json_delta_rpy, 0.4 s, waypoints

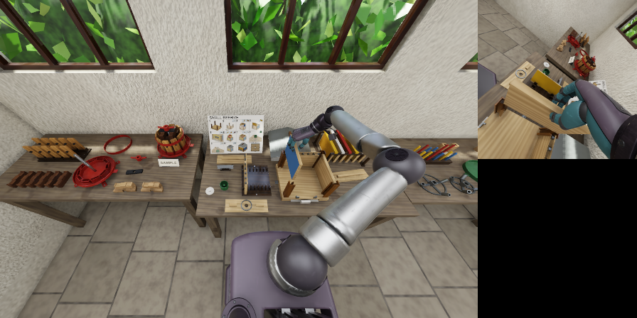R 582 -151 1123, -1 0 -100, 0 100 0, 11, tips 14 33 125, 24 59 125, 6 59 125, -10 43 56, -21 39 53. Base. Head 0 52. Camera 19 152 1759, 61 0 -79, 0 -100 0

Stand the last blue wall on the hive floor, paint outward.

{"arm": {"position": {"x": 1.4, "y": 2.3, "z": -113.8}, "rotation": {"roll": 0.1, "pitch": -1.0, "yaw": 0.0}, "grip": 0.00, "thumb": {"thumb_x": 0.6, "thumb_y": 18.6, "thumb_z": -6.2}, "index": {"index_x": -1.9, "index_y": -8.5, "index_z": -2.8}, "middle": {"middle_x": -0.3, "middle_y": -9.4, "middle_z": -4.3}, "ring": {"ring_x": -0.1, "ring_y": 0.2, "ring_z": -0.4}, "little": {"little_x": 0.5, "little_y": 0.5, "little_z": 0.0}}, "base": {"forward": 0.0, "left": -0.1, "turn_left": 0.0}}
